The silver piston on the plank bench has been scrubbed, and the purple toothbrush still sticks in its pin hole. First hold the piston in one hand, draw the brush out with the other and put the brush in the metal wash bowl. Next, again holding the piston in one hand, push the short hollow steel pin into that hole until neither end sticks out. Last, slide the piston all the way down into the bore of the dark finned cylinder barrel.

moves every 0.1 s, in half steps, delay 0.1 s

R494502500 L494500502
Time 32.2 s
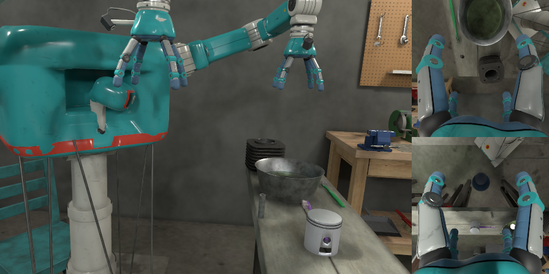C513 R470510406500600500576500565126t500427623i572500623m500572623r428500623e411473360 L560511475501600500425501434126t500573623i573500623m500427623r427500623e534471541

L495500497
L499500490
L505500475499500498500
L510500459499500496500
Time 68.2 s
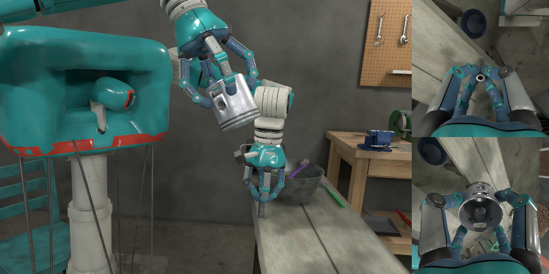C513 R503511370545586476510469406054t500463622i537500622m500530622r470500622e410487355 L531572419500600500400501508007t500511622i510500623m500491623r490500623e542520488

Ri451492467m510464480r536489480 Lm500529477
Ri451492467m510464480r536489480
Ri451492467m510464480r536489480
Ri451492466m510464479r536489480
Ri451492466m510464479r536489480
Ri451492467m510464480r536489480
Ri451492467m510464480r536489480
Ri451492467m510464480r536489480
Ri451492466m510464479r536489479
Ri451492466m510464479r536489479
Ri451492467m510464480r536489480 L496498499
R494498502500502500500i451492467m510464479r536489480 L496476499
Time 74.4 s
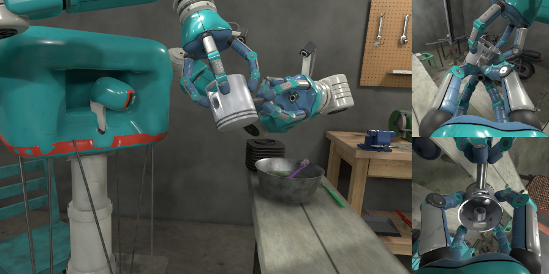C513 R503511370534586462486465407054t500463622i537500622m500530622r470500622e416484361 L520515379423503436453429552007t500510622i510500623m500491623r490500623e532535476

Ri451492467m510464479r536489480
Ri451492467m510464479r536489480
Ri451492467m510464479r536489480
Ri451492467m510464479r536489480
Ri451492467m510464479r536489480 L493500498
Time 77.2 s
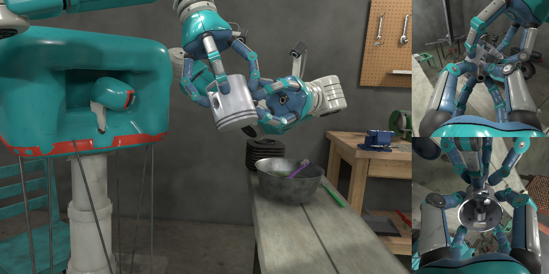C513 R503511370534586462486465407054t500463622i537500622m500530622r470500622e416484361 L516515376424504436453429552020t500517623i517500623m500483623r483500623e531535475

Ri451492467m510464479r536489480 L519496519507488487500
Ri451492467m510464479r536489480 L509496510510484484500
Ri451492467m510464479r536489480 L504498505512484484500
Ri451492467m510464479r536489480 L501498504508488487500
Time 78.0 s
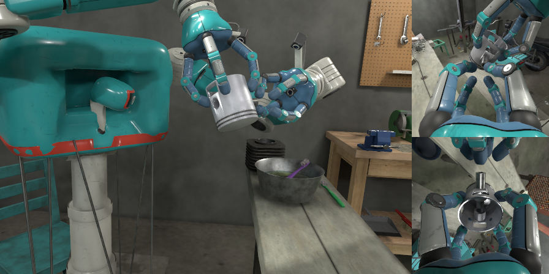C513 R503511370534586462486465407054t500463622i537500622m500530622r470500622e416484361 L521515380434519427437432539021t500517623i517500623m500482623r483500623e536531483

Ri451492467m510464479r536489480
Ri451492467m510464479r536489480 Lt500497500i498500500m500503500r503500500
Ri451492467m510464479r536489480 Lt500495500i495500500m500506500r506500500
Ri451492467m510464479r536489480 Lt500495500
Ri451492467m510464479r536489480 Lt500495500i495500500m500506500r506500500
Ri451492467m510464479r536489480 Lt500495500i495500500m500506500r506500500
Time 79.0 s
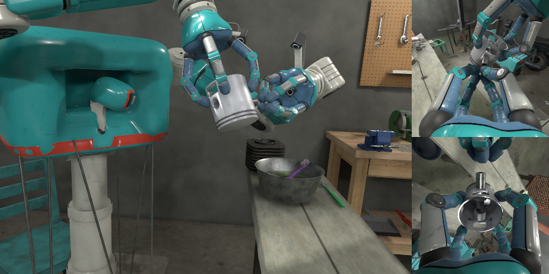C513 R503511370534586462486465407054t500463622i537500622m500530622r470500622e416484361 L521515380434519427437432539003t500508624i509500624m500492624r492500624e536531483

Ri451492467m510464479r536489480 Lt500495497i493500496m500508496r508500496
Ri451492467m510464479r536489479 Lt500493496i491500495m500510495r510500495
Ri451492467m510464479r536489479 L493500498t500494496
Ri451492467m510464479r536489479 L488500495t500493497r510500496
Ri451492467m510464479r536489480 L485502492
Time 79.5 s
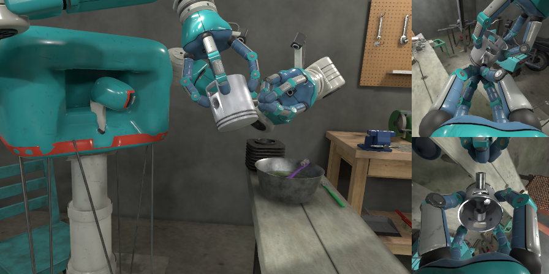C513 R503511370534586462486465407054t500463622i537500622m500530622r470500622e416484361 L521515379434519427437432539000t500506624i507500624m500493624r493500625e536531482

Ri451492467m510464479r536489480 L483502493
Ri451492467m510464479r536489479 L485502492t500494497
Ri451492467m510464479r536489479 L486504494r509500495
Ri451492467m510464479r536489479 L487504493
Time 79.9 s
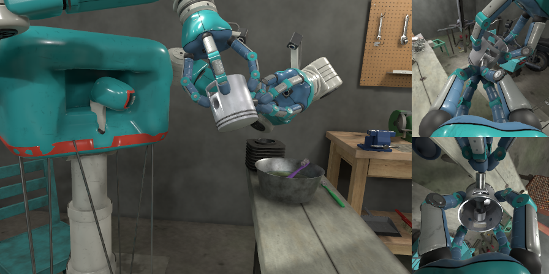C513 R503511370534586462486465407054t500463622i537500622m500530622r470500622e416484361 L519516378434519427437432539000t500506624i507500624m500493625r493500625e535532481

Ri451492467m510464479r536489480 L488504495
Rt500537482i451492467m510464479r536489480 L488502495
Ri451492467m510464479r536489479 L489502497t500495496i492500496
Ri451492467m510464479r536489480 L489502497m500509495
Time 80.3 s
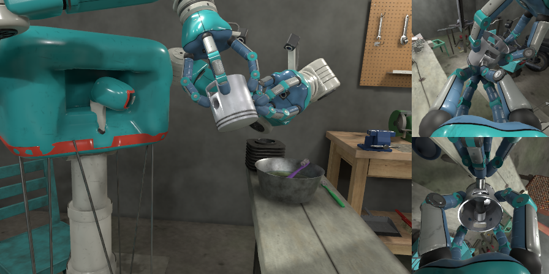C513 R503512370534586462486465407054t500463622i537500622m500530622r470500622e416484361 L518516377434519427437432539000t500506624i507500624m500493625r493500625e535532480

Ri451492467m510464479r536489480 L488504495r508500495
Ri451492466m510464479r536489479 L488502495t500495497m500508495
R496498501499500498500i450492466m510464479r536489479 L488502495t500493497i490500495m500511494r511500494
R497498503i450492466m510464479r536489479 Lt500485492i478500486m500523485r524500486
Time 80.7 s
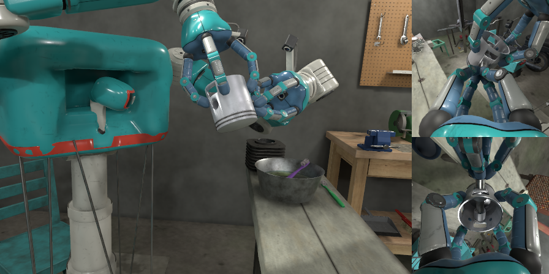C513 R503512370533586462486465408054t500463622i537500622m500530622r469500622e416484361 L517517376434519427437432539000t500506623i507500624m500493624r493500624e535532480

Ri450492466m510464479r536489479 Lt500478485i469500475m500532474r534500475
Ri450492466m510464479r536489479 Lt500478483i468500473m500533472r535500472
Ri451492466m510464479r536489479 Lt500478483
Ri451492466m510464479r536489479 Lt500477483r535500471
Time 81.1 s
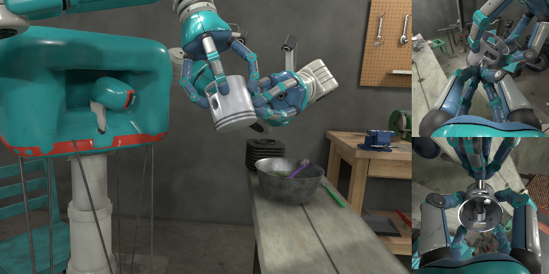C513 R503512370533586461486464408054t500463622i537500622m500530622r469500622e416484361 L517517376434519427437432539000t500505623i506500624m500495624r494500625e535532480

Ri450492466m510464479r536489480 Lm500533473
Ri450492466m510464479r536489480 L494500502
Ri450492466m510464479r536489480 L495498506
Ri451492466m510464479r536489479 L498496507
Ri451492466m510464479r536489479 L495498506
Ri451492467m510464479r536489480 L492498502t500480487i471500478m500529477r532500477
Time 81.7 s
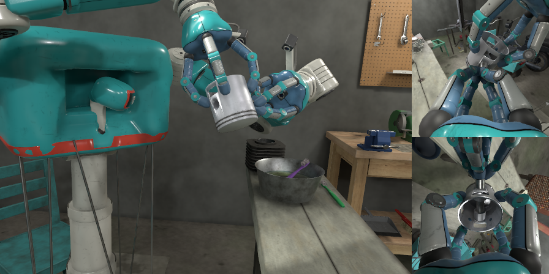C513 R503511370534586462486464408054t500463622i537500622m500530622r470500622e416484361 L517516377434519427437432539000t500505623i506500624m500495624r494500625e535532480

Ri451492466m510464479r536489479 L492500501t500479485i470500476m500530475r533500474
Ri450492466m510464479r536489479 L493502498t500477483i468500473m500533472r535500471
Ri450492466m510464479r536489479 L494502495
Ri451492467m510464479r536489480 L496502495
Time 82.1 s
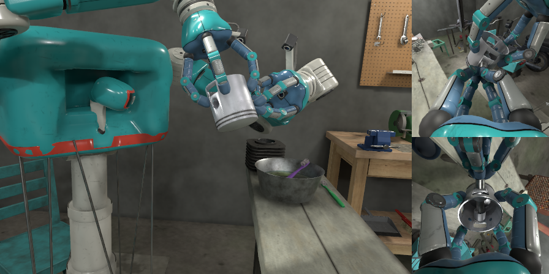C513 R503511370534586462486464408054t500463622i537500622m500530622r470500622e416484361 L517516376434519427437432539000t500505623i506500624m500495624r494500625e535532480

Ri451492467m510464479r536489479
Ri451492467m510464479r536489479 L497502497
Ri451492467m510464479r536489479 L496502495
Ri451492467m510464479r536489479 L496502495
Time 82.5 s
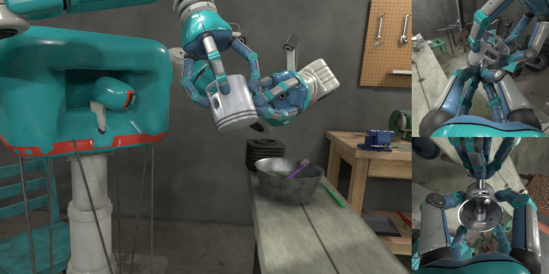C513 R503512370534586461486464408054t500463622i537500622m500530622r470500622e416484361 L517516376434519427438432539000t500505623i506500624m500495624r494500625e535532479

Ri451492468m510464479r536489480 L495502497
Ri451492468m510464479r536489480 L494502500
Ri451492467m510464479r536489479 L492502502
Ri451492467m510464479r536489480 L490502503
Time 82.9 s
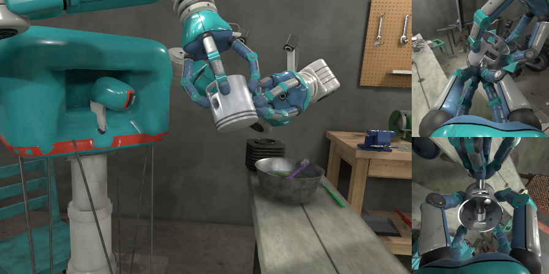C513 R503512370534586461486464408054t500463622i537500622m500530622r470500622e416484361 L517517376434519427438432539000t500505623i506500624m500495624r494500625e535532480

Ri451492466m510464479r536489479 L489502504
Ri450492466m510464479r536489480 L489504504
Ri450492466m510464479r536489480
Ri450492465m510464479r536489479 L488502502
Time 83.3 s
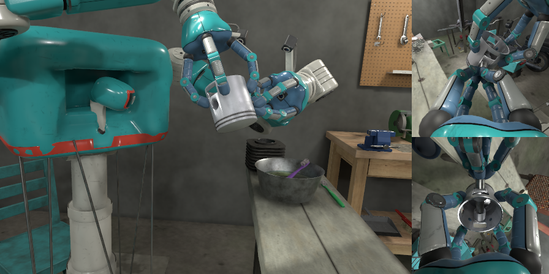C513 R503512370533586462487464408054t500463622i537500622m500530622r469500622e416484361 L517517376435519427437432539000t500505623i506500624m500495624r494500625e535532480

Ri450492466m510464479r536489480 L489502499
Ri450492465m510464479r536489479 L491502497
Ri450492466m510464479r536489480 L490502495
Ri451492466m510464479r536489480 L487502493
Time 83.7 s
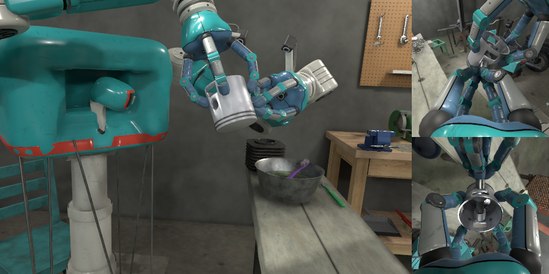C513 R503512370533586462486464408054t500463622i537500622m500530622r469500622e416484361 L517517376435519427437432539000t500505623i506500624m500495624r494500625e535532480

Ri451492466m510464479r536489479
Ri450492466m510464479r536489480 L489500497
R497496505501500497500i450492466m510464479r536489480
Ri450492466m510464479r536489480
Ri450492466m510464479r536489480
Ri451492466m510464479r536489480 L491502499
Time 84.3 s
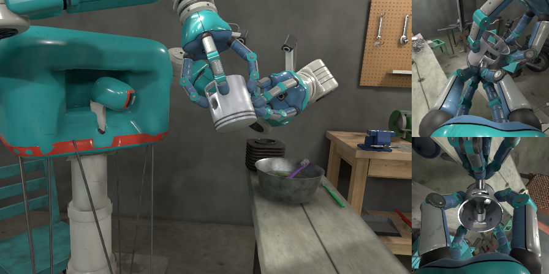C513 R503512370533586461486464408054t500463622i537500622m500530622r469500622e416484361 L517517376435519427437432539000t500505623i506500624m500495624r494500625e535532480

Ri450492466m510464479r536489480 L494502502
Ri451492466m510464479r536489479 L497500503
Ri451492466m510464479r536489479 L501498502
Ri451492467m510464479r536489480
Ri451492468m510464479r536489480 Lt500478485i469500475m500531474r534500473
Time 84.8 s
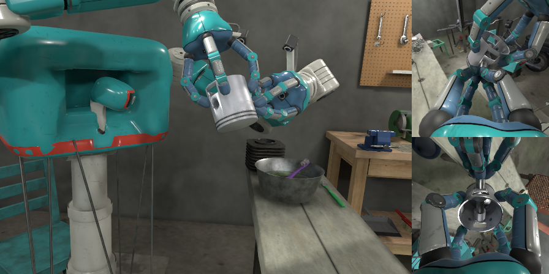C513 R503511370534586462486464408054t500463622i537500622m500530622r470500622e416484361 L517516376434519427438432539000t500505623i506500624m500495624r494500625e535532480

Ri451492468m510464479r536489480 L493502498t500483489i475500483m500525482r528500481
Ri451492467m510464479r536489480 Lt500482488i474500481m500526480r529500479
Ri451492467m510464479r536489480 L492502501t500480486i471500478m500529477r532500476
Ri451492467m510464479r536489480 L490502503t500478484i469500474m500532473r534500472
Ri451492467m510464479r536489480 L489504504t500477483i468500473m500533472r535500470
Ri450492466m510464479r536489480 L489504504
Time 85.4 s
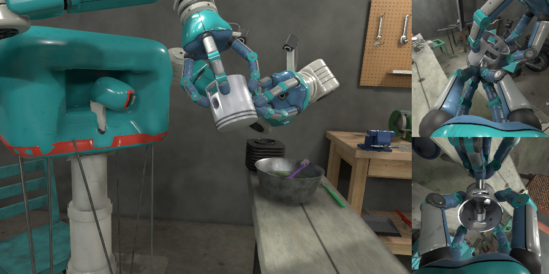C513 R503512370533586462486464408054t500463622i537500622m500530622r469500622e416484361 L517517376434519427437432539000t500505623i506500624m500495624r494500625e535532480

Ri450492465m510464479r536489480
Ri450492465m510464479r536489480 L489504504
Ri450492466m510464479r536489480 L490504501
Ri450492465m510464479r536489480 L491502499
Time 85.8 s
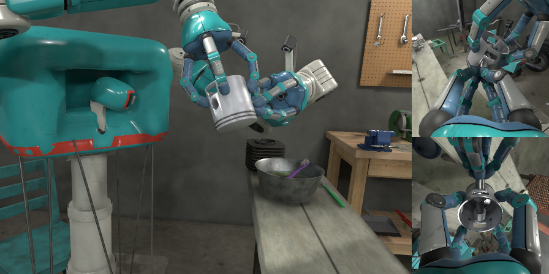C513 R503512370533586462487464408054t500463622i536500622m500530622r469500622e416484361 L517517377435519427437432539000t500505623i506500624m500495624r494500625e535533481

Ri450492466m510464479r536489480 L492502496
Ri451492466m510464479r536489480 L494504495
Ri451492467m510464479r536489480 L494504495
Ri451492467m510464479r536489480 L494504495
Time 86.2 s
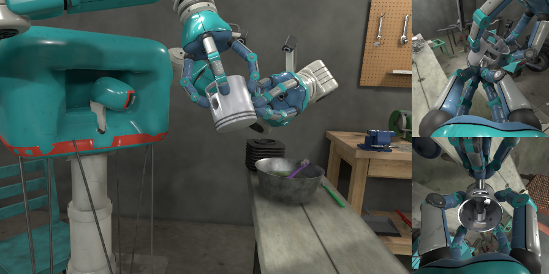C513 R503512370533586462486464408054t500463622i537500622m500530622r470500622e416484361 L517517376434519427438432539000t500505623i506500624m500495624r494500625e535532480

Ri451492467m510464479r536489480 L494504495
Ri451492467m510464479r536489480 L494504495
Ri451492467m510464479r536489480 L492504496
Ri451492467m510464479r536489480 L489504499
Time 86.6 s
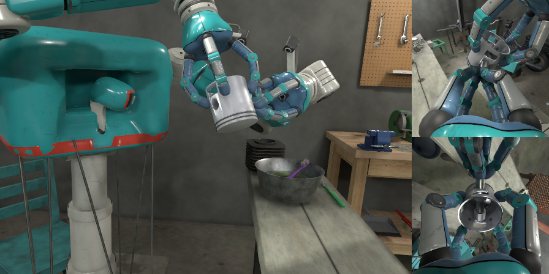C513 R503512370533586461486464408054t500463622i537500622m500530622r470500622e416484361 L517517376434519427438432539000t500505623i506500624m500495624r494500625e534532479

Ri451492467m510464479r536489480 L487502500
Ri450492466m510464479r536489480 L487502498
Ri450492466m510464479r536489480 L487502498
Ri450492466m510464479r536489480
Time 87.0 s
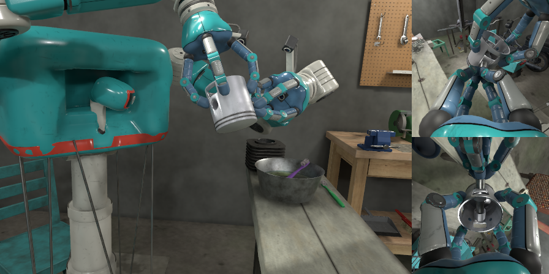C513 R503512370533586461486464408054t500463622i537500622m500530622r469500622e416484361 L517517376435519427437432539000t500505623i506500624m500495624r494500625e535532480

Ri450492466m510464479r536489480
Ri451492466m510464479r536489480
Ri451492466m510464479r536489480
Ri450492466m510464479r536489480 L489502499
Ri450492466m510464479r536489480 L492502501
Ri450492466m510464479r536489480 L492500502
Ri451492466m510464479r536489480 L493498504
Ri451492466m510464479r536489480
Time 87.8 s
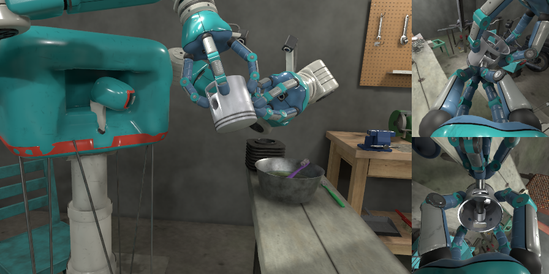C513 R503512370533586461486464408054t500463622i537500622m500530622r469500622e416484361 L517517376435519427437432539000t500505623i506500624m500495624r494500625e535532480

Ri451492466m510464479r536489480 L492498502
Ri451492466m510464479r536489480 L492498502
Ri451492466m510464479r536489480
Ri451492466m510464479r536489480 L492498502
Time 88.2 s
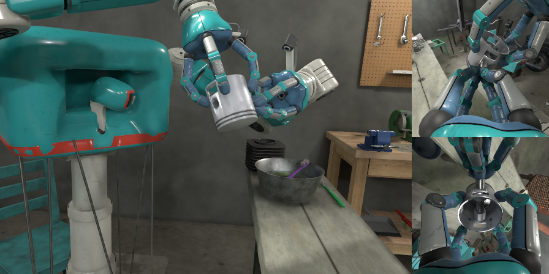C513 R503511370534586462486464408054t500463622i537500622m500530622r469500622e416484361 L517516377435519427437432539000t500505623i506500624m500495624r494500625e535532480

Ri451492466m510464479r536489480 L490496503
Ri451492467m510464479r536489480 L490496501
Ri451492467m510464479r536489480
Ri451492467m510464479r536489480
Ri451492467m510464479r536489480 L491498499
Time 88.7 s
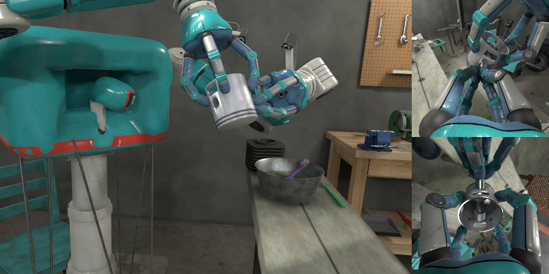C513 R503511370534586462486464408054t500463622i537500622m500530622r469500622e416483361 L517516377435519427437432538000t500505623i506500624m500495624r494500625e535532481

Ri451492467m510464479r536489480 L491500499
Ri451492467m510464479r536489480 L491500499
Ri451492467m510464479r536489480 L491502499
Ri451492467m510464479r536489480 L491502499
Ri451492467m510464479r536489480 L491502497
Ri451492467m510464479r536489480
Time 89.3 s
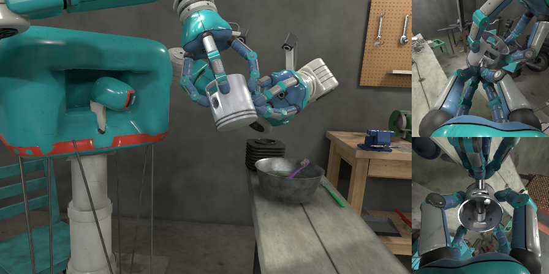C513 R503511370534586462486464408054t500463622i537500622m500530622r469500622e416484361 L517516376435519427437432539000t500505623i506500624m500495624r494500625e535532480

Ri451492467m510464479r536489480 L488500495
Ri451492467m510464479r536489480 L486500496
Ri451492467m510463479r536489480
Ri451492467m510463479r536489480
Ri451492467m510463479r536489480
